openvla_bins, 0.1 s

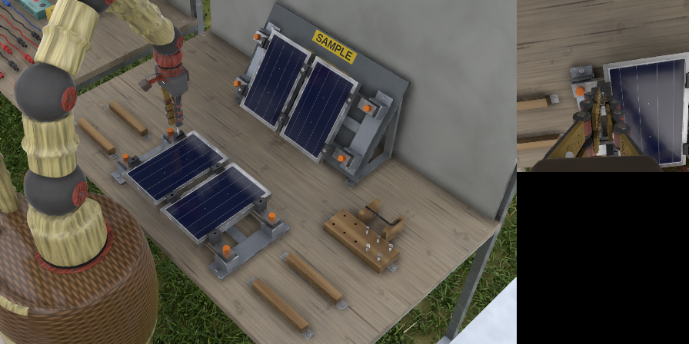R -233 -151 1966, 1 68 73, 60 58 -55, 5. Base. Camera 1475, 0 -69 -73

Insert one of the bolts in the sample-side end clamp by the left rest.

128 132 131 128 128 128 0 128 128 128
